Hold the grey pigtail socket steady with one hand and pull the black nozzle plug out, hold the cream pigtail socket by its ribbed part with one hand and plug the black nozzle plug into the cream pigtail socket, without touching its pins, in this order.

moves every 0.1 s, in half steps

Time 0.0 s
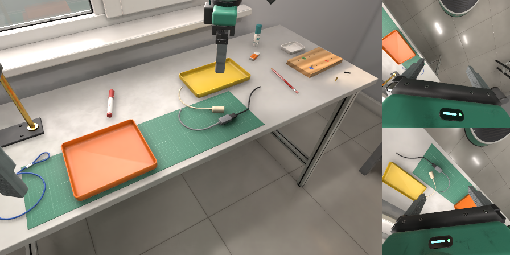C546 R517580395501600500486500401110e610531390 L459546269500600499486499401110e492505182

R502498496500500500460 L502498496500500500460
R504506500501496498460 L504504505504500500460
R508518502502490492460 L508514518513500498460
R512534507503482486460 L512528533522500496460
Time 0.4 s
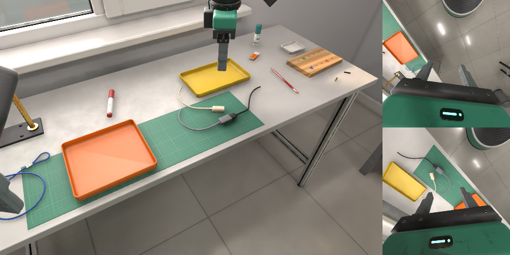C546 R518583395505600501491502400059e609531390 L460549272501600505486506401058e491506182

R513548509503476481464 L511538547530500495460
R517556511504472480500 L514542555534502496500
R518558512505470478500 L517542557536502497500
R518558512505470478500 L520540556537500495500e476540485
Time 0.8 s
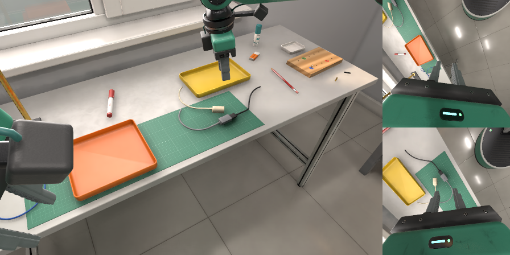C546 R521596398520598507513504401034e604534392 L462558284504595529486530406028e486514178

R518558512505470478500 L520540556537500495500
R517556514507470479500 L517540557537500495500
R517556514507470479500 L515542556537500495500
R516558513505472478500e465508506 L515540556537500495500
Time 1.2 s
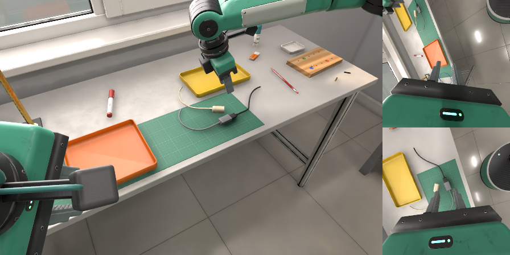C546 R524607401532594515532504405034e599537394 L465566295508586550487551415028e481524176

R516562513505472478500e461506504 L518540555537502495500
R514566512504474480500 L517536552536502497500
R513570509504478484500 L514532546531500496500
R511566506503484490500 L513526539527500496500
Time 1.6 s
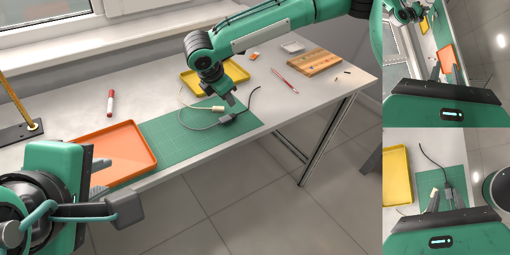C546 R527623405542587526551500414034e591539395 L469575308511569572489572432028e476536175

R506552501 L512520529520500497500
R503532499 L508512515512500499500
L504504505506500501500
hold
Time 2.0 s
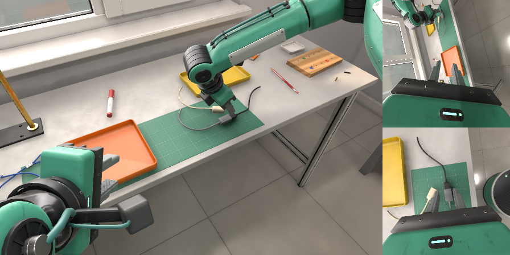C546 R527630405543587526553500415034e588542395 L470578312512563577489577438028e474542176

hold
hold
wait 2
R504494497 L503496495
hold
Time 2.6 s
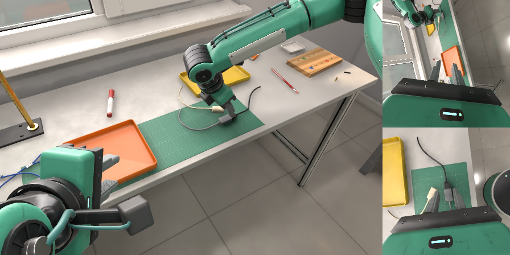C546 R527629405542587526553500415034e588542395 L470578311512563577489578438028e474542176

hold
R504498497
hold
hold
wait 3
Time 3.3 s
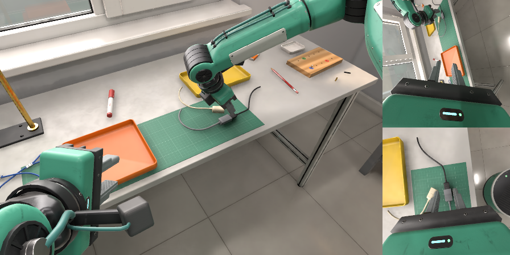C546 R527629405542587526553500415034e589542395 L470577311512563577489578438028e474542176

R502520496
R500542496
R502548496
R502538496
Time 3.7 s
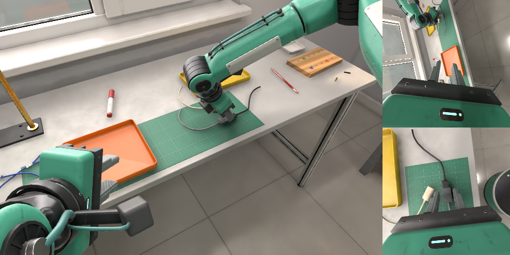C546 R527637404543586527553500415034e585543395 L470577311512563577489578438028e474542176

R502528496
R502518496
R501508498
hold
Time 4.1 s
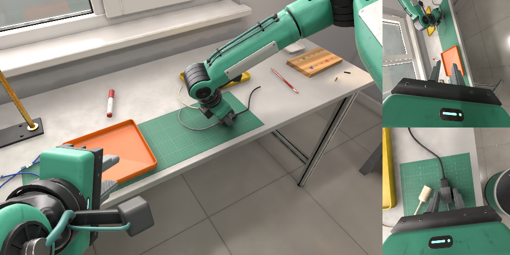C546 R527642404542587527553500415034e583544395 L470577311512563577489578438028e474542176

hold
hold
R504496497500500500466
hold
hold
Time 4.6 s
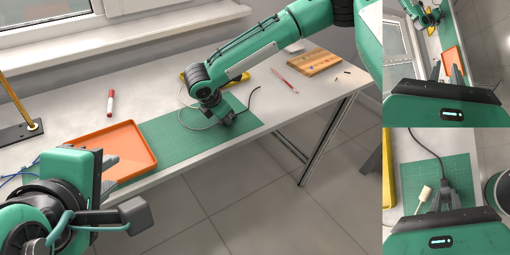C546 R527641404542587526553500415023e583544395 L470577311512563577489578438028e474542176

hold
R501486498
R501464498
R502436496
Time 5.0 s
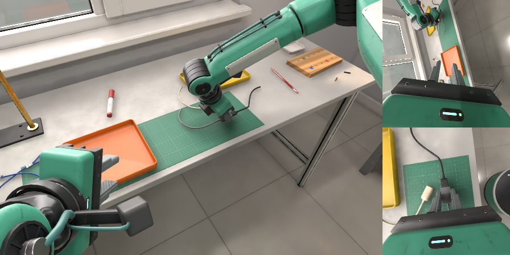C546 R527637404542587526553500415023e584543395 L470577311512563577489578438028e474542176

R498410492500502500500
R487404482499512497500
R472416467497524496500
R456436456495532497500
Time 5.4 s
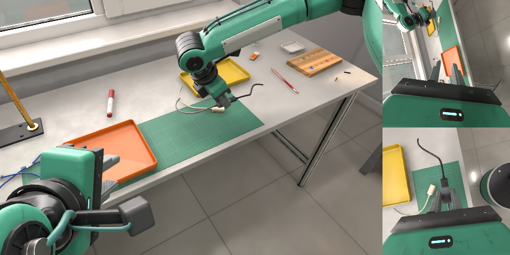C546 R522619399546587520542498409023e585537394 L470577311512563577489578438028e474542176

R450458450495534497500
R449472448495536497500
R449474448496536500500
R449474448496536500500
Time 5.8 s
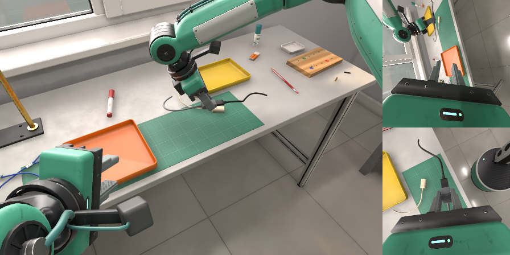C546 R512614390550586507521495402023e571529390 L470577311512563577489578438028e474542176

R447472447494538499500
R446472448494538499500 L504502505503500499500
R446474448494536499500 L507510520510500498500
R446474448494536499500 L512520536518500496500e492540523
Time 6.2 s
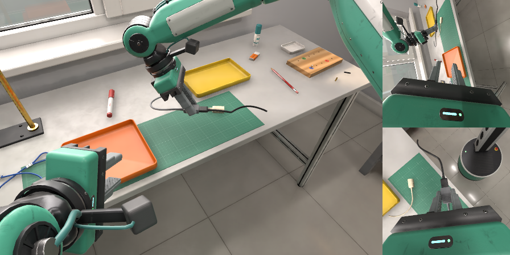C546 R499608378551585487490491401023e559526385 L470579314512559580490580441028e474544177

R448474449494536499500 L514528551525502495500e491560529
R446472448496538500500 L516534559530502495500e492578532
R446474448496536500500 L515536560531500496500e495594536
R446472448494536499500 L518534560531500496500
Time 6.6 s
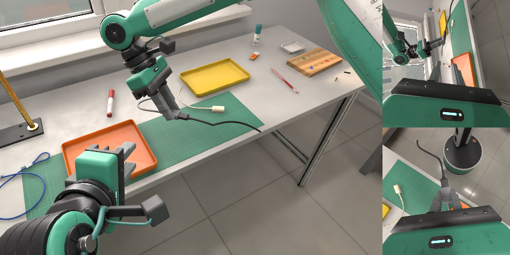C546 R487603367546584471464488408023e551524381 L473586327515541590493591460028e473558183

R446474448494536499500 L518536560531500496500
R449476452494534499500 L516534554529498497500
R455478458496530498500 L513526543524498497500
R464480465496524498500 L511516531520500497500
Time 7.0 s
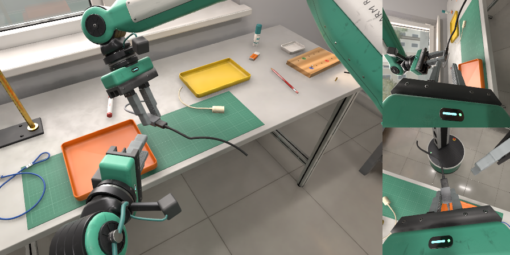C546 R476599358538582458443486419023e544523377 L476593338516522596495597478028e475580191

R474484472498518499500e483512493 L508512523514500499500
R483490482497512501500e491516500 L509508514509500500500
L504502505
R502496496500502500500
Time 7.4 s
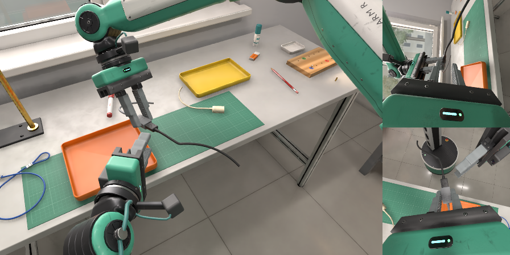C546 R472597355535582454437484424023e543524377 L477595341516517597495599483028e477590194

hold
R502496496
hold
hold
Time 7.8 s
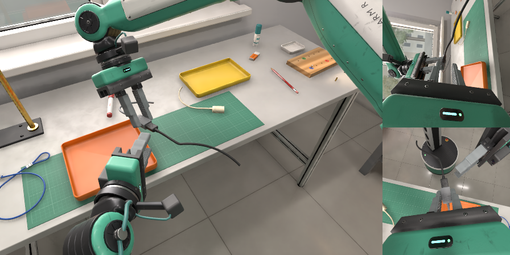C546 R473597355535582454437485424023e543524377 L477595341516517597495599483028e477590194

hold
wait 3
L511496517499500497500
L520494538
L519496544499500497500
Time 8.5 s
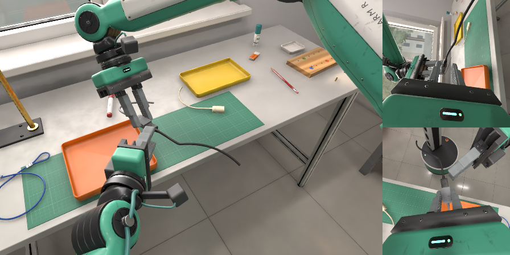C546 R473597355535582454437485424023e543524377 L479594347516517597497598483028e478589199

L512500536
L507500524500498500500
L505500516
L504498509
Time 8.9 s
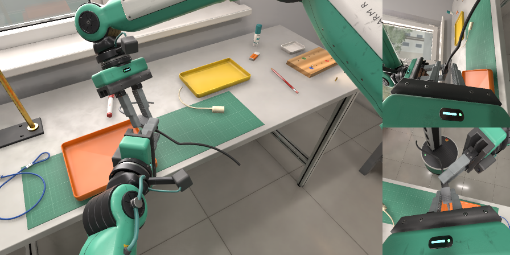C546 R473597355535582454437485424023e543524377 L480595352516518597497598483028e480589205

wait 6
L502496496
hold
hold
hold
L504498497500500500472
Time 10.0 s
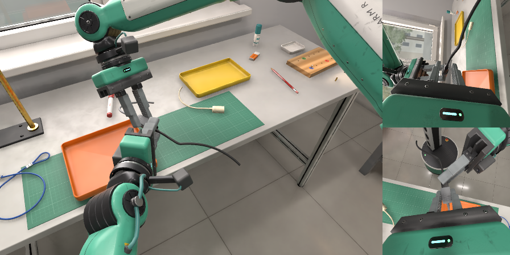C546 R473597355535582454437485424023e543524377 L480595352516518597497598483028e480589206

hold
hold
hold
L505496496
